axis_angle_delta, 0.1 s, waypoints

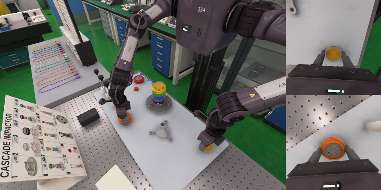R 590 -1 31, 0 0 -100, -43 -90 0, 77. L 361 364 30, 0 0 -100, -100 5 0, 54. Base. Camera 728 465 652, -36 -62 -70, -82 56 -7

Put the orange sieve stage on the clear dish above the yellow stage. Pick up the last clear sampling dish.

right position: -0.3 0.0 3.5; rotation: 0.53 -0.84 -0.09 0.5; gripper: 6.7
left position: 0.0 0.0 0.0; rotation: -0.29 -0.96 0.05 0.4; gripper: 4.4
base: 0.0 0.0 0.0
